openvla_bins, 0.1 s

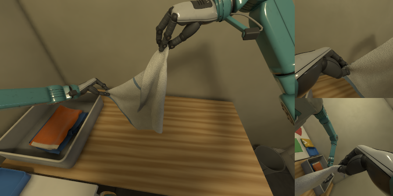R 45 -143 356, -51 47 72, -85 -18 -49, 0, tips 16 39 125, 22 51 126, 5 49 125. L -200 -30 658, 76 40 51, -12 86 -49, 0, tips 15 -36 125, 22 -51 126, 5 -48 125. Base. Head 6 46. Camera 769, 0 -70 -72

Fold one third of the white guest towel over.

125 129 129 127 128 130 0 128 128 128 128 128 128 128 128 128 118 119 125 132 124 132 0 128 128 128 128 128 128 128 128 128 128 128 128 128 128
